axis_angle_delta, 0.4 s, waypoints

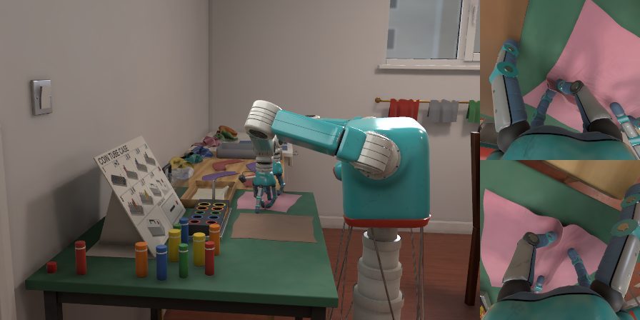R 421 -200 14, 0 0 -100, -97 24 0, 29, tips 0 -16 124, 96 0 108, 0 27 124, -96 0 108. L 413 -15 12, -1 -1 -100, 100 -8 -1, 0, tips 0 -1 121, 76 0 121, 0 -14 121, -76 0 122. Base. Camera 84 1556 481, 25 -95 -19, -97 -26 1

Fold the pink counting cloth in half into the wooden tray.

right position: -0.1 0.1 -0.2; rotation: -0.11 0.99 0.01 0.2; gripper: 0.6; thumb: 0.0 1.0 -0.5; index: -0.5 0.0 0.4; middle: 0.0 -1.5 -0.5; ring: 0.4 0.0 0.4
left position: 0.0 0.0 -0.1; thumb: 0.0 -1.9 -1.5; index: 0.0 0.0 0.0; middle: 0.0 2.7 -1.9; ring: 0.0 0.0 -0.1
base: 0.0 0.0 0.0
